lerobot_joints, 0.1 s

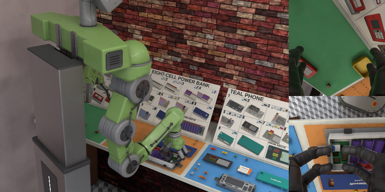R joints -6 -24 23 115 131 136 26, 371 -160 26, 12 5 -99, -34 94 0, 17, tips 18 -17 130, 18 17 131, -18 17 130, -18 -16 130. L joints 45 -30 81 61 120 147 -128, 338 455 111, 0 0 -100, 92 -39 0, 126, tips 18 74 147, 18 -74 147, -18 -74 147, -18 74 147. Torso joints 721. Base. Camera -628 -1095 1029, 58 68 -45, 77 -64 4
{"right_j1.pos": -5.6, "right_j2.pos": -24.0, "right_j3.pos": 23.5, "right_j4.pos": 114.6, "right_j5.pos": 131.1, "right_j6.pos": 135.9, "right_j7.pos": 25.7, "right_grip.pos": 14, "right_thumb_x.pos": 18.5, "right_thumb_y.pos": -16.6, "right_thumb_z.pos": 130.1, "right_index_x.pos": 18.4, "right_index_y.pos": 16.5, "right_index_z.pos": 130.7, "right_middle_x.pos": -18.4, "right_middle_y.pos": 16.8, "right_middle_z.pos": 130.4, "right_ring_x.pos": -18.4, "right_ring_y.pos": -16.3, "right_ring_z.pos": 130.5, "left_j1.pos": 45.1, "left_j2.pos": -30.0, "left_j3.pos": 80.7, "left_j4.pos": 61.5, "left_j5.pos": 120.4, "left_j6.pos": 147.4, "left_j7.pos": -127.6, "left_grip.pos": 100, "left_thumb_x.pos": 18.4, "left_thumb_y.pos": 74.0, "left_thumb_z.pos": 146.6, "left_index_x.pos": 18.4, "left_index_y.pos": -74.1, "left_index_z.pos": 146.5, "left_middle_x.pos": -18.4, "left_middle_y.pos": -74.1, "left_middle_z.pos": 146.5, "left_ring_x.pos": -18.4, "left_ring_y.pos": 74.1, "left_ring_z.pos": 146.5, "t1.pos": 721.2, "forward.pos": 0.0, "left.pos": 0.0, "turn_left.pos": 0.0}

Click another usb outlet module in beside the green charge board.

{"right_j1.pos": -10.8, "right_j2.pos": -25.5, "right_j3.pos": 26.9, "right_j4.pos": 115.6, "right_j5.pos": 124.6, "right_j6.pos": 143.1, "right_j7.pos": 28.1, "right_grip.pos": 14, "right_thumb_x.pos": 18.5, "right_thumb_y.pos": -17.0, "right_thumb_z.pos": 130.0, "right_index_x.pos": 18.4, "right_index_y.pos": 16.8, "right_index_z.pos": 131.1, "right_middle_x.pos": -18.4, "right_middle_y.pos": 17.6, "right_middle_z.pos": 130.1, "right_ring_x.pos": -18.4, "right_ring_y.pos": -16.9, "right_ring_z.pos": 130.4, "left_j1.pos": 45.1, "left_j2.pos": -30.0, "left_j3.pos": 80.7, "left_j4.pos": 61.5, "left_j5.pos": 120.4, "left_j6.pos": 147.4, "left_j7.pos": -127.6, "left_grip.pos": 100, "left_thumb_x.pos": 18.4, "left_thumb_y.pos": 74.0, "left_thumb_z.pos": 146.6, "left_index_x.pos": 18.4, "left_index_y.pos": -74.1, "left_index_z.pos": 146.5, "left_middle_x.pos": -18.4, "left_middle_y.pos": -74.1, "left_middle_z.pos": 146.5, "left_ring_x.pos": -18.4, "left_ring_y.pos": 74.1, "left_ring_z.pos": 146.5, "t1.pos": 721.2, "forward.pos": 0.0, "left.pos": 0.0, "turn_left.pos": 0.0}
